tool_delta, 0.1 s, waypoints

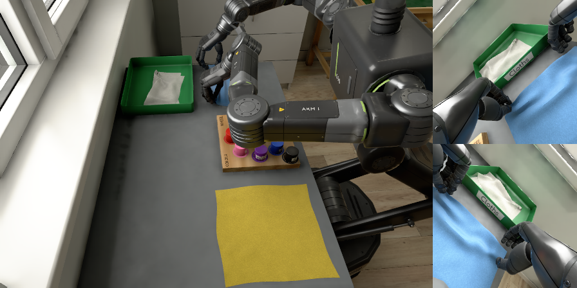R -19 662 1029, 2 100 1, -96 2 -27, 33, tips 14 23 125, 21 71 126, 4 71 125, -12 71 122, -28 74 109. L -10 659 827, 2 100 0, 100 -2 -8, 0, tips 16 -41 125, 23 -53 126, 4 -46 124, -12 -48 122, -27 -49 110. Base. Camera 687, 0 74 67, 100 0 0

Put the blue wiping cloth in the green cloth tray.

R500500509500500500499t500501500i500500500m500500500r500500500l500500500 L500500494500500500501t503466482i496523489m501507496r500500500l500499500 B500500500
